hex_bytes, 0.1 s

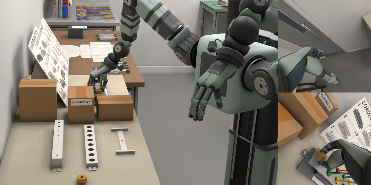R -152 654 1884, 0 100 0, -99 0 -10, 21, tips 6 21 104, 20 54 105, 7 56 105, -8 36 47. L 173 388 1008, 0 100 0, 72 -1 69, 81, tips 13 10 103, 18 -89 104, 3 -89 105, -11 -90 102. Base. Camera 718, 1 33 94, 100 -4 0

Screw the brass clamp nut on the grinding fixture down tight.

7FE8017FB7FE8018CCED680F8017FE800800800800800800800800800800800800800800800000800800800800800800800800800800800800800800800
